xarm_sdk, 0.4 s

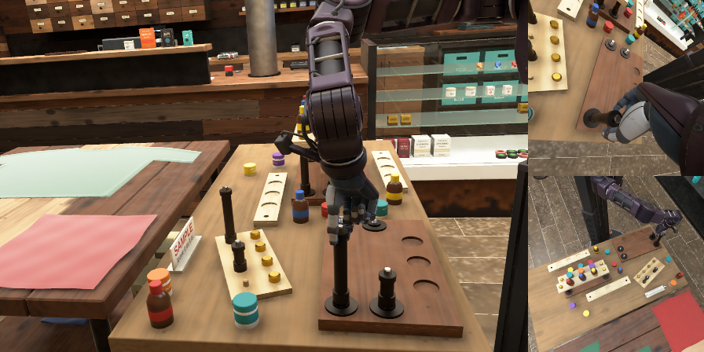R 506 -108 155, 29 12 -95, -88 -36 -31, 21, tips 13 16 104, 12 63 105, 5 37 62, -8 34 56, -18 33 50. Base. Camera 916 335 477, -50 -80 -34, -83 55 -7
arm.set_servo_cartesian([505.8, -108.3, 154.9, -161.8, 0.3, -67.6])
arm.set_gripper_position(217)
arm.move_thumb(12.9, 16.5, 104.4)
arm.move_index(12.3, 62.8, 105.5)
arm.move_middle(5.3, 36.6, 62.1)
arm.move_ring(-8.1, 33.7, 55.8)
arm.move_little(-18.0, 33.0, 49.8)
base.move(0.0, 0.0, 0.0)

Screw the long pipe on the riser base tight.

arm.set_servo_cartesian([505.2, -108.5, 155.3, -161.8, 0.0, -69.7])
arm.set_gripper_position(133)
arm.move_thumb(11.9, 21.5, 104.4)
arm.move_index(12.3, 56.8, 105.5)
arm.move_middle(5.3, 36.9, 61.6)
arm.move_ring(-8.1, 33.7, 55.4)
arm.move_little(-17.5, 33.2, 49.9)
